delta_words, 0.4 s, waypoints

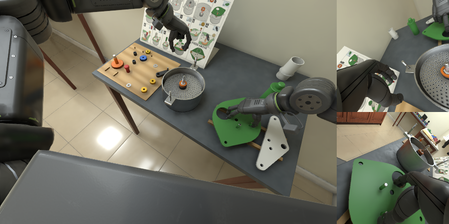R 265 442 216, 12 99 -6, -85 13 50, 73, tips 13 -1 104, 19 85 106, 5 84 105, -8 35 48, -18 34 44. L 40 332 476, 0 100 -1, -96 0 -26, 32, tips 13 -18 104, 20 -62 105, 6 -62 105, -8 -34 55, -18 -33 50. Base. Head 10 60. Camera 486, 0 87 50, 100 0 0

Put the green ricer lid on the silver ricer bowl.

R left 89 up 109 away 65 ccw 1 close 15t501513501i500493502m499492500r500500500l500501499 L left 81 down 20 away 122 ccw 29 open 2t500501500i500500500m500499501r500500501l500500501 B500500500
